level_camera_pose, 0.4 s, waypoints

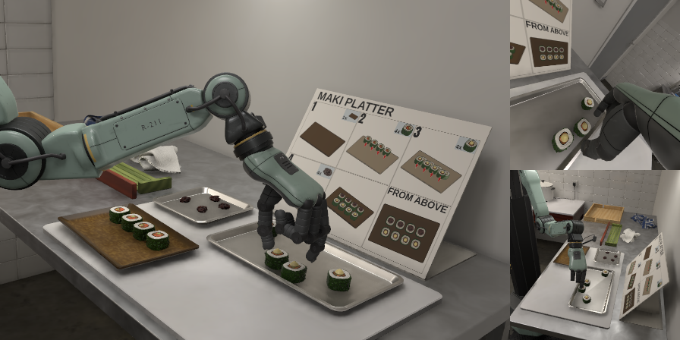R 86 396 887, 0 100 0, 89 0 -45, 36, tips 20 18 148, 20 94 150, 8 52 90, -13 48 79. Base. Camera 473, 2 29 96, 100 -7 0
R521599472500600500589500455036t500500500i500500500m500500500r500500500 B500500500

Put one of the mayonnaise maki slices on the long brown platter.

R522599472500600500589500455037
